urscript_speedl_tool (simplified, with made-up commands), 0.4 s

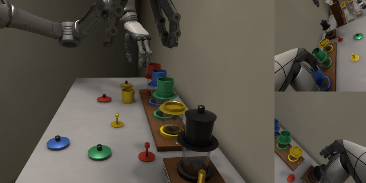R 4 48 450, 0 100 0, 96 0 29, 104, tips 9 -10 133, 25 112 135, 7 113 135, -11 113 131. L -1 165 830, 1 100 0, -61 1 79, 67, tips 12 -9 134, 26 -93 136, 7 -93 136, -11 -43 71. Camera 344, 1 32 95, 100 -2 0

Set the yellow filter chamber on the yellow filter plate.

right: speedl(in_tool([0.001, 0.001, 0.000, 0.00, 0.00, 0.00]), a=5)
right: rq_move(0)
right: set_thumb([0.000, 0.000, 0.000])
right: set_index([0.000, 0.000, 0.000])
right: set_middle([0.000, 0.000, 0.000])
right: set_ring([0.000, 0.000, 0.000])
left: speedl(in_tool([-0.001, 0.106, 0.180, -0.01, 0.02, 0.02]), a=5)
left: rq_move(93)
left: set_thumb([0.000, 0.000, 0.000])
left: set_index([0.000, 0.003, 0.000])
left: set_middle([0.000, 0.003, 0.000])
left: set_ring([0.000, 0.000, 0.000])
